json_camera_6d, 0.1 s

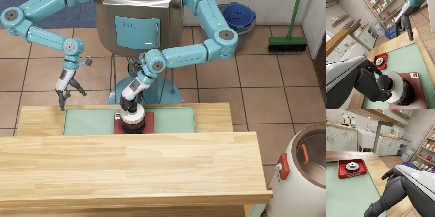R -365 -30 1760, 28 78 57, -74 55 -39, 66, tips 15 -8 124, 15 101 125, 6 43 74. L -120 -16 1691, 0 57 82, 78 -51 36, 31, tips 15 -15 124, 15 -79 125, 7 -43 74. Base. Camera 1572, 1 -57 -82
{"right": {"position": [-0.365, -0.030, 1.760], "rotation": [0.615, 0.312, -0.724, -0.739, 0.549, -0.391], "gripper": 0.066, "thumb": [0.015, -0.008, 0.124], "index": [0.015, 0.101, 0.125], "middle": [0.006, 0.043, 0.074]}, "left": {"position": [-0.120, -0.016, 1.691], "rotation": [-0.620, -0.644, 0.449, 0.785, -0.508, 0.355], "gripper": 0.031, "thumb": [0.015, -0.015, 0.124], "index": [0.015, -0.079, 0.125], "middle": [0.007, -0.043, 0.074]}, "base": [0.000, 0.000, 0.000]}

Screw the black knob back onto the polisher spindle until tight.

{"right": {"position": [-0.365, -0.030, 1.760], "rotation": [0.615, 0.312, -0.724, -0.739, 0.549, -0.391], "gripper": 0.066, "thumb": [0.015, -0.009, 0.125], "index": [0.015, 0.102, 0.126], "middle": [0.006, 0.044, 0.074]}, "left": {"position": [-0.121, -0.016, 1.690], "rotation": [-0.909, -0.344, 0.237, 0.418, -0.747, 0.517], "gripper": 0.031, "thumb": [0.015, -0.015, 0.124], "index": [0.015, -0.079, 0.125], "middle": [0.007, -0.043, 0.074]}, "base": [0.000, 0.000, 0.000]}
